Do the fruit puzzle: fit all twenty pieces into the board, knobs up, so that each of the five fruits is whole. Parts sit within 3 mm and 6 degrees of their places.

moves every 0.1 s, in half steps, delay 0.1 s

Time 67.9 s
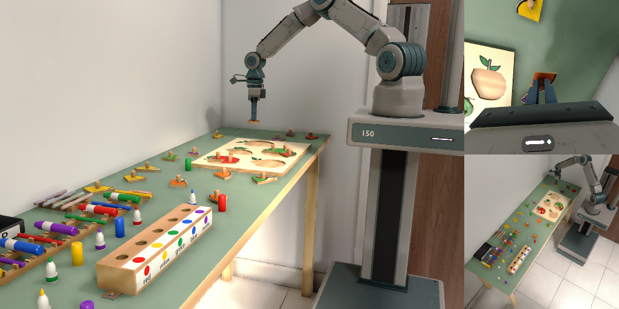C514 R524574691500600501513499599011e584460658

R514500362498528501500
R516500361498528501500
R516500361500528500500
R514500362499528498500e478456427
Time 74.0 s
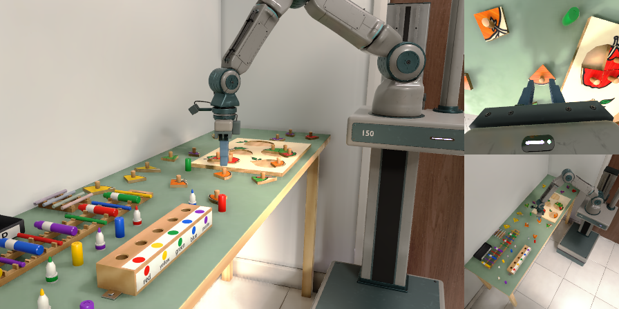C514 R495583558500600500505500600030e546460587

R499516502
R499524502
R498526501
R502524499
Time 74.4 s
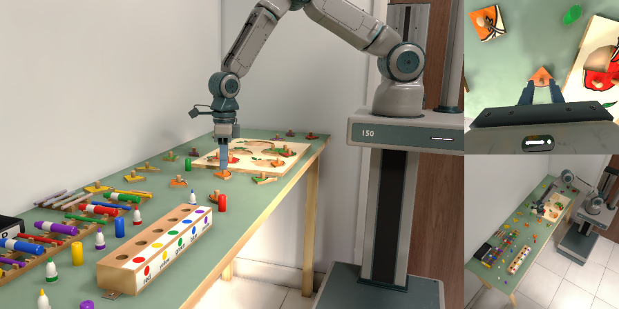C514 R494587558500600500506500600030e545461587

R500518500
R500508500
hold
hold
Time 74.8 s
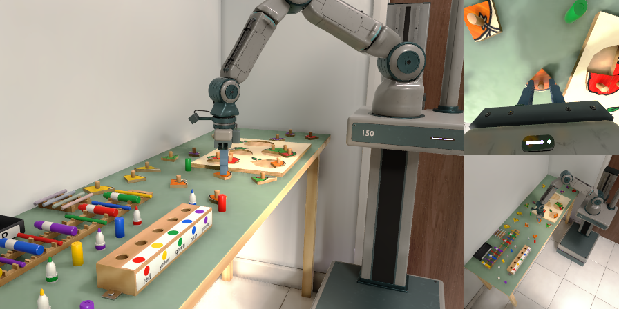C514 R495590558500600500505500600030e544464586

R500500500500500500470
hold
hold
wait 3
R500488500
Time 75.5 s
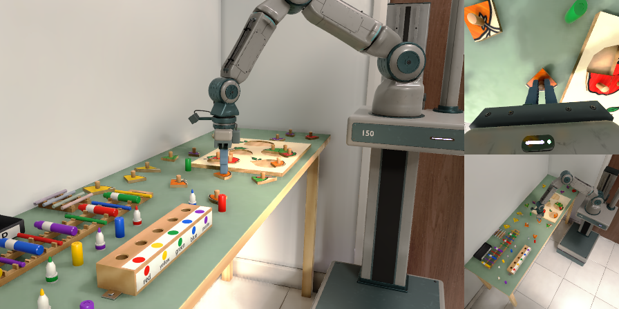C514 R495590558500600500505500600011e544464586

R502472501500502500500
R511450507500514500500
R521436514500530500500
R532440522500552500500
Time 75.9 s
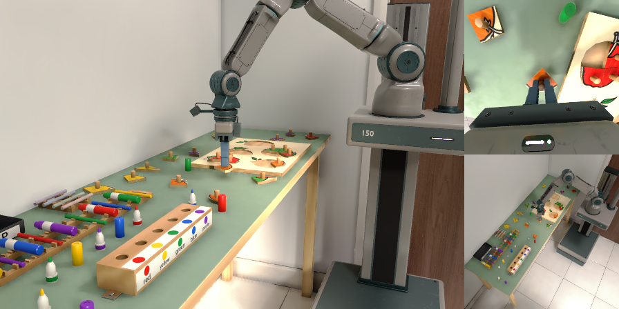C514 R496583559500600500512500599011e546460587

R541456525502568499500e541448496
R544474526501578498500e536458493
R542484529499580498500
R542492529500580500500
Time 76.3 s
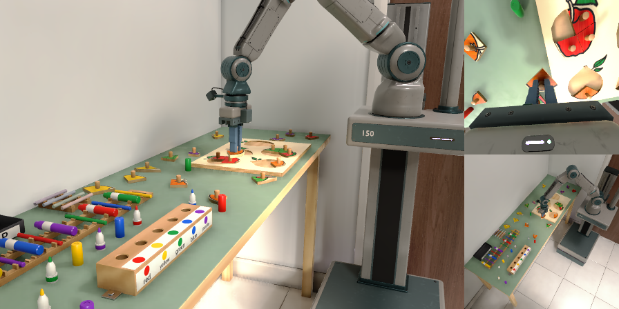C514 R505575565500600500562500578011e556447586

R544496528500580500500
R544498528500580500500
R544500528499578498500
R542504529500578500500
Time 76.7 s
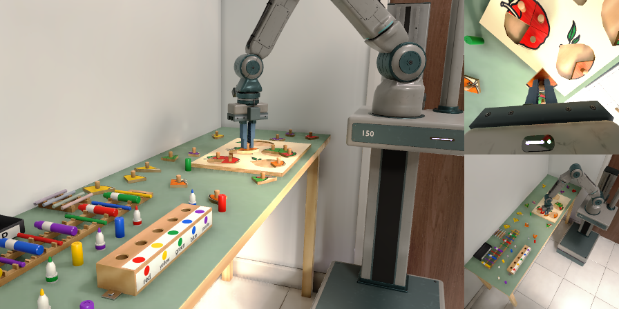C514 R512574570500600500592500539011e560443583

R542506529500580500500
R544512528500578500500
R542520527499574498500e505498494
R534532521502556499500e491510499
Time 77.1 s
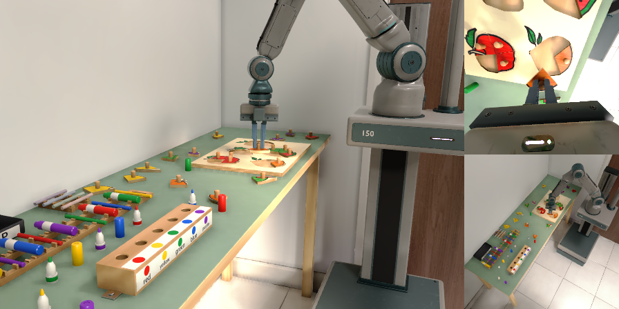C514 R521576576500600500599500485011e564440580

R524540516502536499500e481518500
R515538508500518500500e479520498
R505528503
R501514502
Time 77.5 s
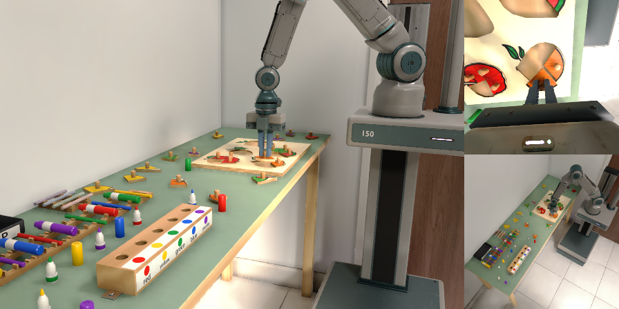C514 R526584579500600500592500462011e560444579

hold
hold
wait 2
R500504500
R502508499
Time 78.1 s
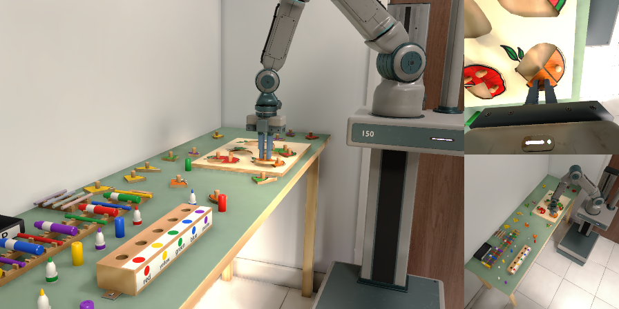C514 R526584579500600500592500462011e560444579

R502510499
R502508499
R504506499
R506504498
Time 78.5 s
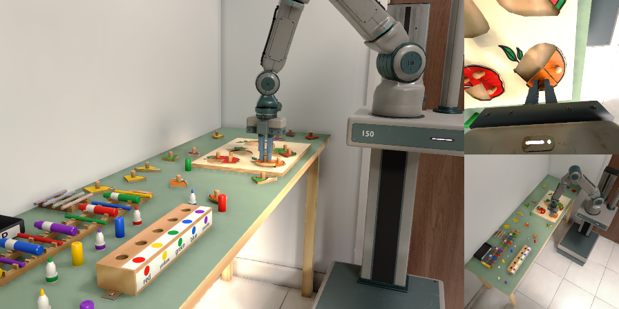C514 R526586579500600500592500462011e559445579

R506506498
R501508498
R499510498
R499508498
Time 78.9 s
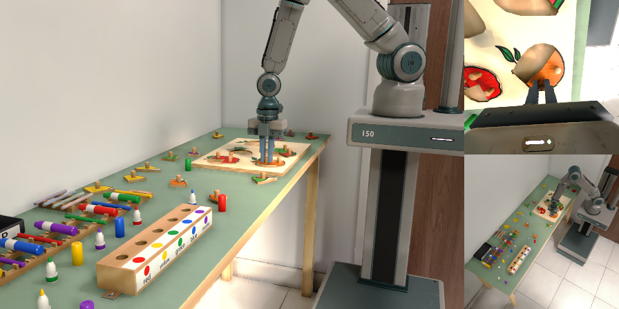C514 R527587579500600500592500462011e558447579

R499504498
hold
hold
R499502498500500500519
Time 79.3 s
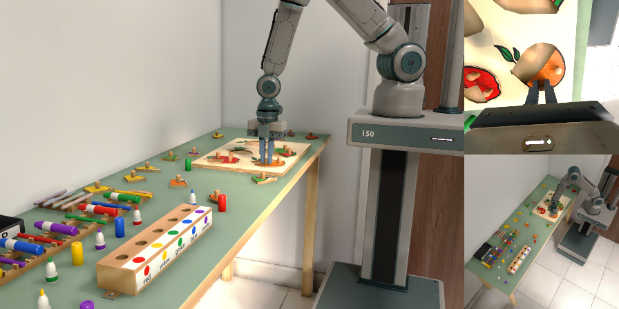C514 R527588579500600500592500462011e557447579

hold
R500500500
hold
hold
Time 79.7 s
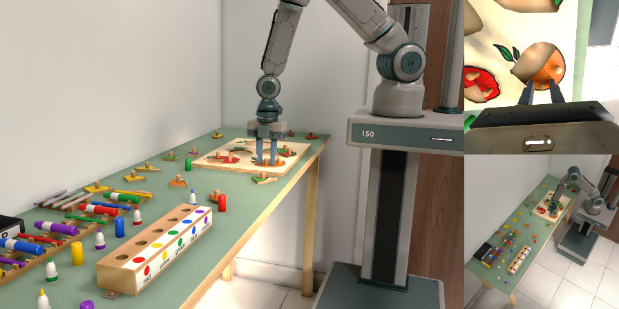C514 R527588578500600500592500462030e557447578

hold
R499488498
R495474497500498500500
R479458487500490500500
R458452473500478500500
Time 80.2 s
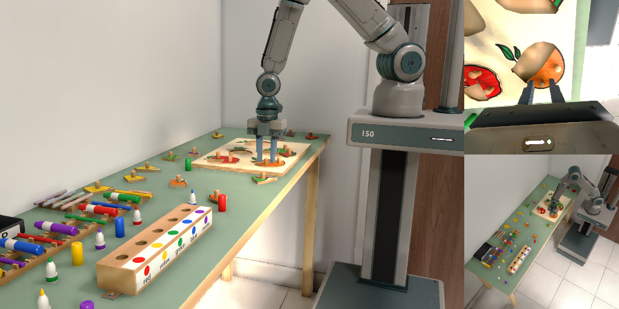C514 R526586578500600500593500462030e559445578

R428460455500460500500
R407476441500448500500
R392490433500440500500
R388496428500436500500e455552491
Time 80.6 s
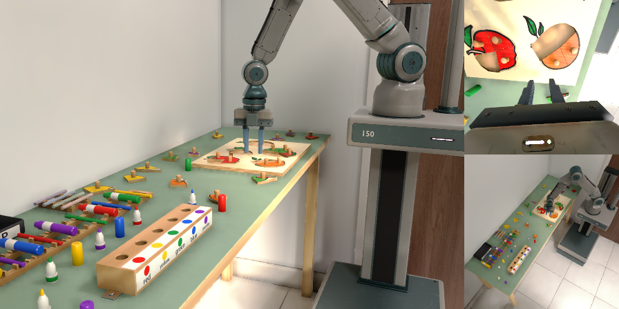C514 R510578568500600500600500491030e558447575

R388500428500436500500e450562492
R386500428500436500500e447570491
R388500430499436502500
R392500433499440502500
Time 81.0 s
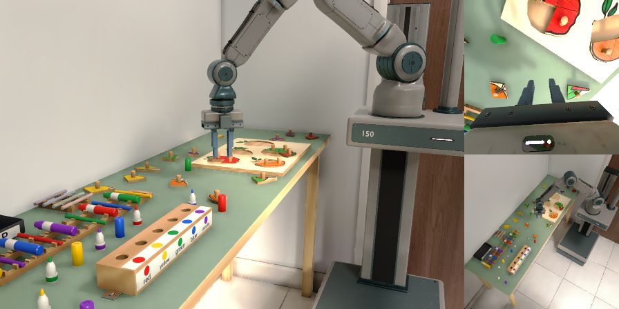C514 R491578555501600501595499531030e550457573

R402502440499446502500
R415506447500454500500
R435514457500466500500
R453522470499476502500
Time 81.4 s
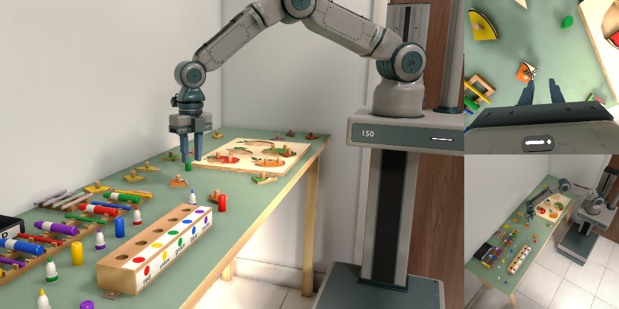C514 R471578542501600500576499565030e541475570

R474524483499488502500
R489520493
R498512499
hold
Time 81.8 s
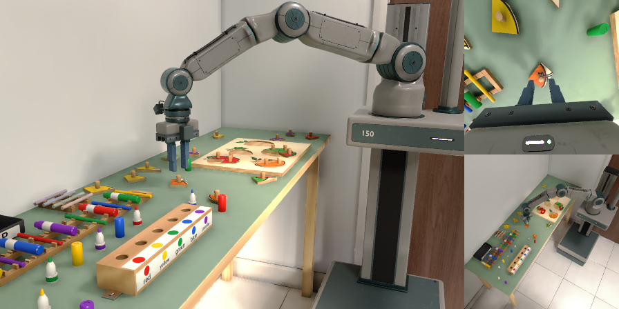C514 R464583538501600500568499573030e538486567

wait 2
R500500500
hold
R500502500
R498508501
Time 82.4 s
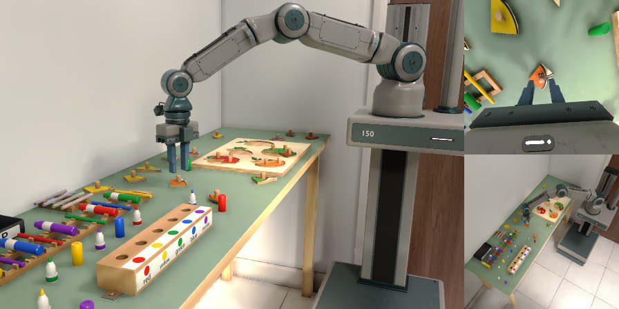C514 R464583538500600500569500573030e538486567

R498516501
R498522501
R500526500
R500524500
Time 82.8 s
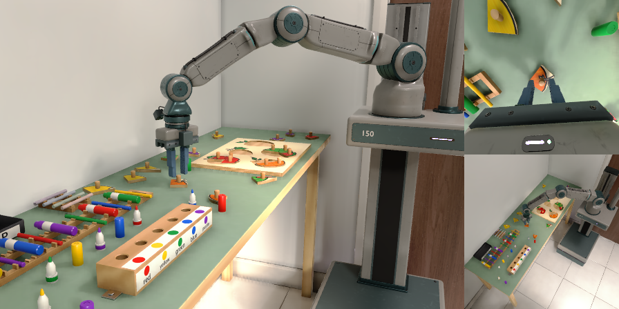C514 R464587538500600500569500573030e537488567

R500518500
R500510500
hold
hold
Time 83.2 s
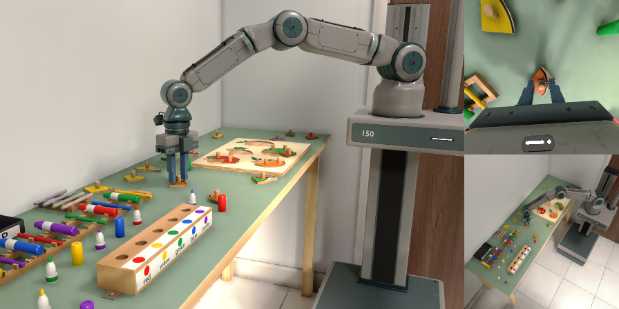C514 R464590538500600500569500573030e537490566

R500498500500500500470
hold
hold
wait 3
R500490500
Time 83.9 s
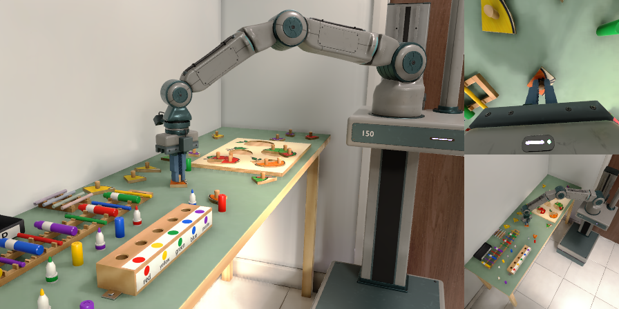C514 R464590538500600500569500573011e537490566

R503476503500498500500
R511454509500492500500
R525442520500480500500
R545440536500462500500e524408545
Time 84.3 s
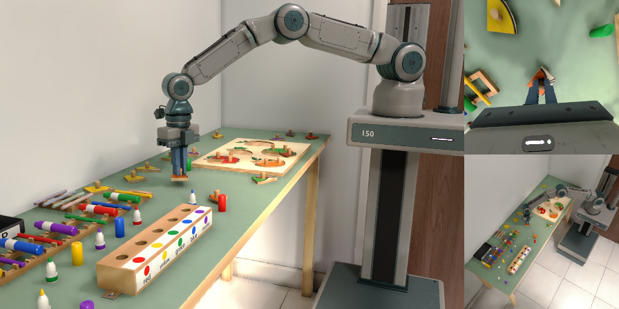C514 R466582540500600500564500577011e538482568

R565450553500444500500
R574464565500432500500
R579480568500426500500
R581492567501426498500
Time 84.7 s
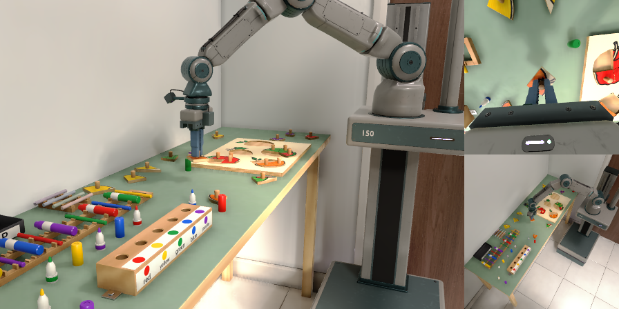C514 R478575551499600500531500595011e543467578

R582496569501426498500
R582498569502426499500
R581500567500426500500e536458569
R581500567500426500500e536464570
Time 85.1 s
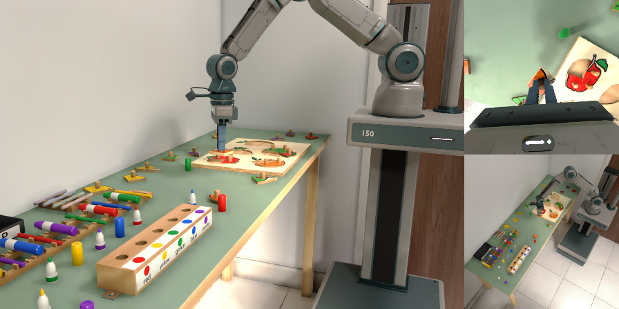C514 R497574566499600500473500596011e552452594

R579500568500426500500e538468568
R579500568502428499500e538470562
R578506564501430498500e535476558
R570514558499436498500
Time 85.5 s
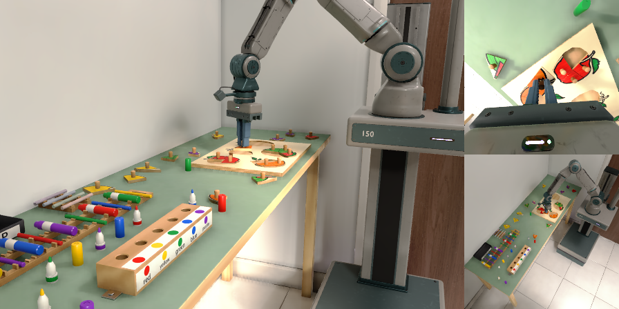C514 R513574580500600500429500570011e559446607

R557526549500446500500
R540536536500466500500
R525542521502482499500
R511538509
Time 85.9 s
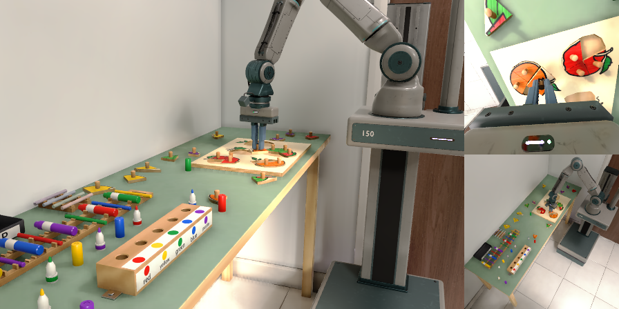C514 R521580588500600500413500549011e561446612

R505526503
R500512500500500500500
hold
hold
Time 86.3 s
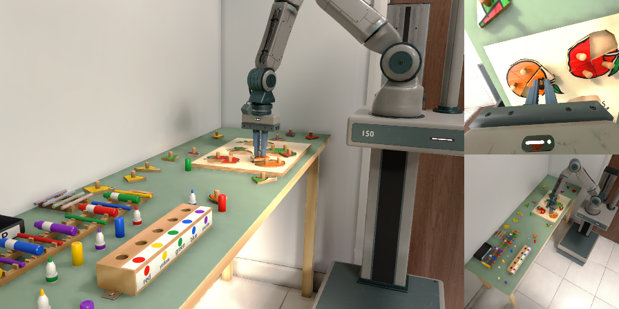C514 R522585588500600500412500547011e558449611

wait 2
R502504501
R502508501
R502510501
R500510500
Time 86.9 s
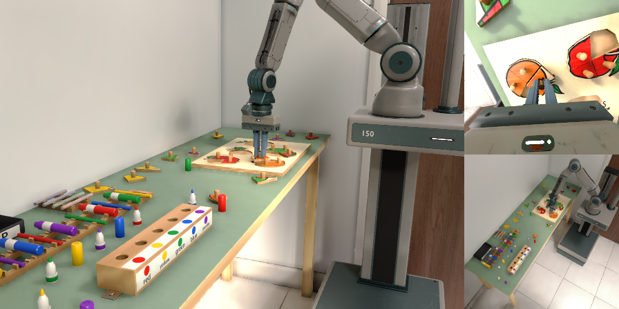C514 R523586589500600500412500548011e557449611

R501506498
R501504496
R501504498
R502508499
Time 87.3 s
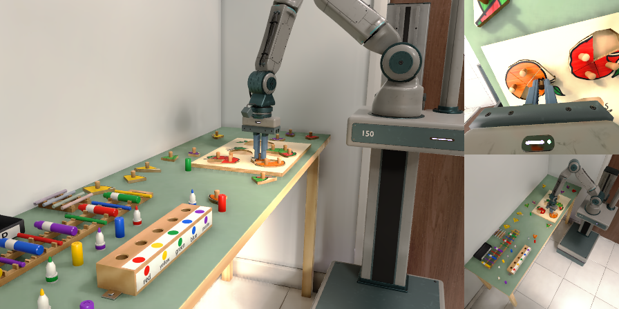C514 R523587588500600500412500548011e556450610

R500508500
R498506501
R498504501
hold
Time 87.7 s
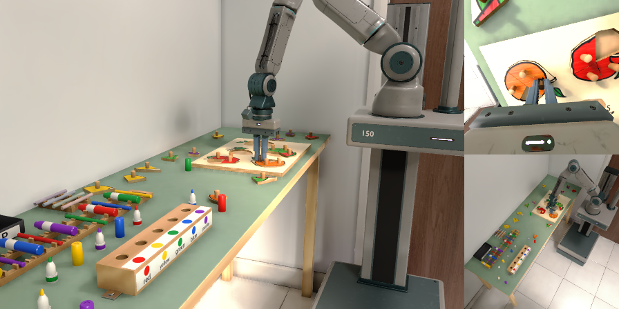C514 R523588588500600500412500548011e556451610

hold
R500502500500500500519
hold
hold
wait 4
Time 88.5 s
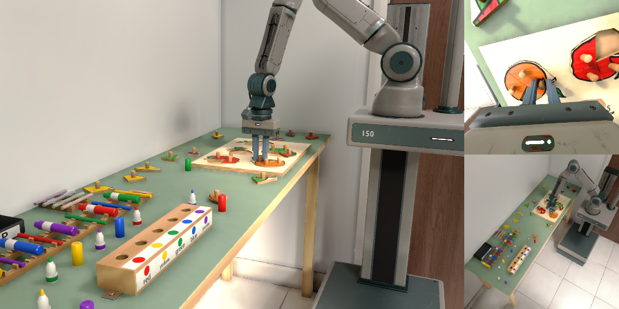C514 R523589588500600500412500548030e556451610

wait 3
R500488500
R499474496
R491458478
R482450453
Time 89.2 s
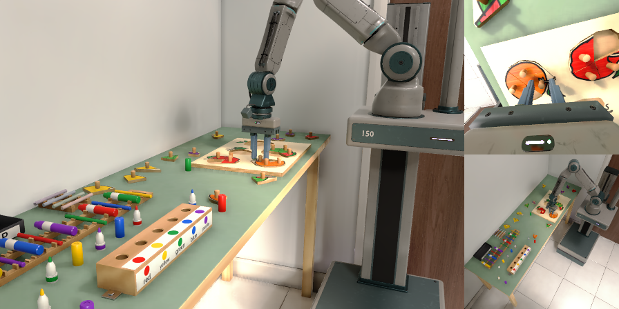C514 R523586588500600500412500548030e557450610

R467458420
R459472395e480508456
R455488380e467524447
R452496379
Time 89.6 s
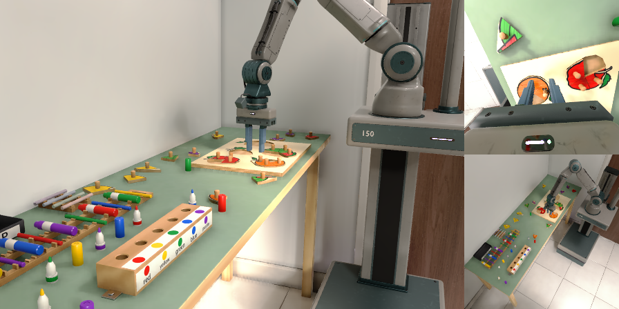C514 R517578574500600500412500548030e557448605

R452500379
R452500379
R452500379
R452500379
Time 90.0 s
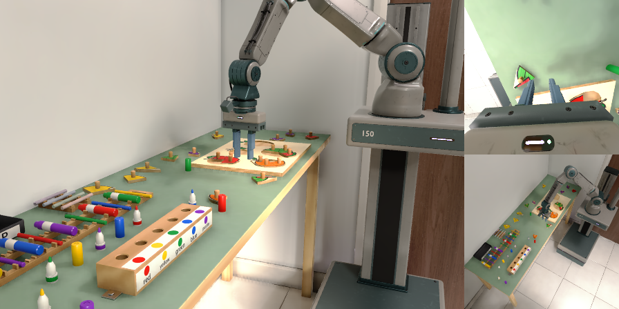C514 R507578549500600501412500548030e550455591

R452500379e471554432
R453502381
R456504390
R462506403
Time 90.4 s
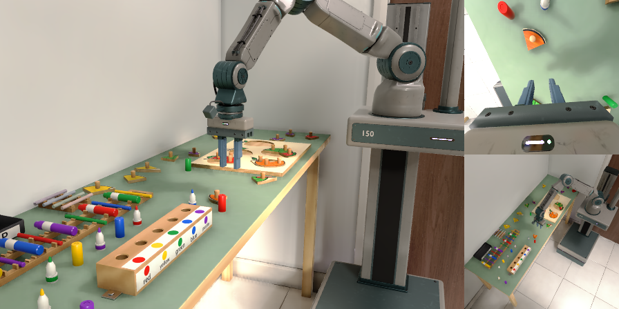C514 R497578521501600501412500548030e543469572

R471514425
R480524448
R489526472498498501500
R495520489
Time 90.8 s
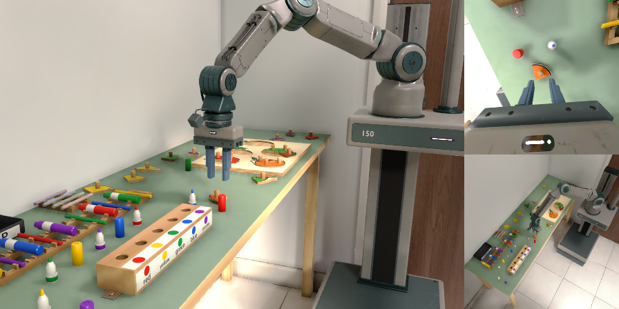C514 R491581507500600501412500547030e541478563

R498510499
hold
hold
hold
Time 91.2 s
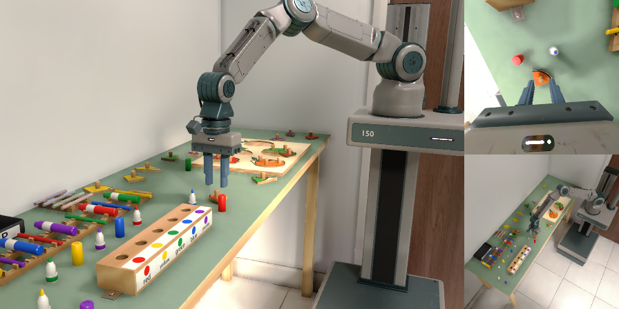C514 R491583506500600500412500547030e541479563

hold
R500508500
R500516500
R500526500
R501526502
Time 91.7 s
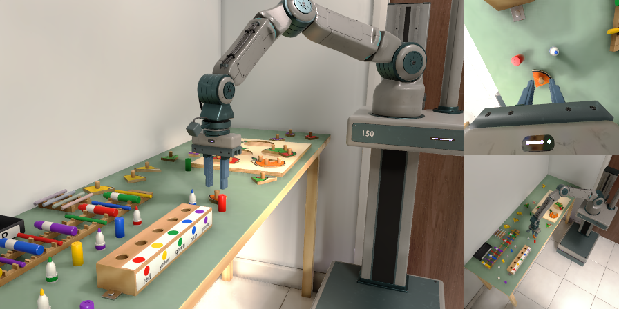C514 R491585506500600500412500547030e540481562

R501524502
R500516500
R499510498
hold
